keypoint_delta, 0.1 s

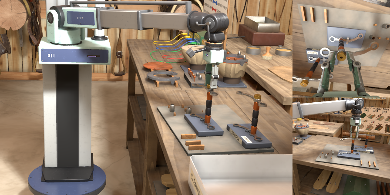R 264 515 1748, 0 100 0, -34 0 94, 32. Camera 713, 1 32 95, 100 -4 0

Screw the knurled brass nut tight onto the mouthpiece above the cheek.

R500500500526500519474500480
